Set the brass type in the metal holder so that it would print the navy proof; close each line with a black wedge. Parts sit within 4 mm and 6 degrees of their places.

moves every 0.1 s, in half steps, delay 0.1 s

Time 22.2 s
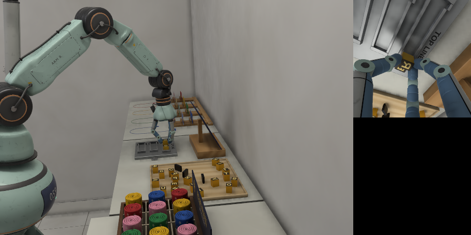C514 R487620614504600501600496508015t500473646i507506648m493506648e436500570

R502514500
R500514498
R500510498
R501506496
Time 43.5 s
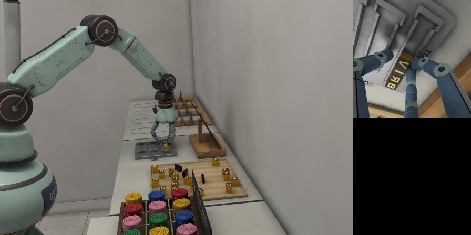C514 R487623622500600504600500508025t500453645i506502646m493502647e437505574

Rt500507501i496501501m499498499
Rt500508501i497502500m499500500
Ri499504499m500501500
Ri502505499m502501500
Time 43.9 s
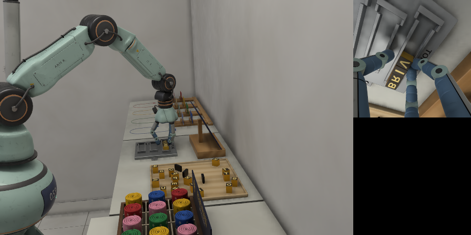C514 R486623622500600504600500508021t500461647i506505647m492505647e437505574

Ri505506500m503500500
Ri502501499
Ri500498499m502498499
Ri498496499m501497499
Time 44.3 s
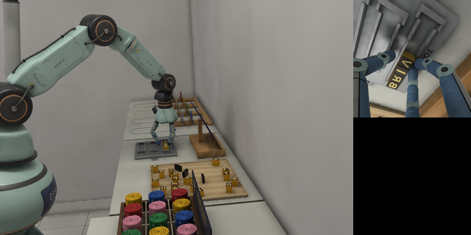C514 R486623622499600504600500508023t500461647i509507647m494505647e437505574

R500502502m500496499
R502502502i498498500m499495499
R504500501m498495499
R504492501m497495500
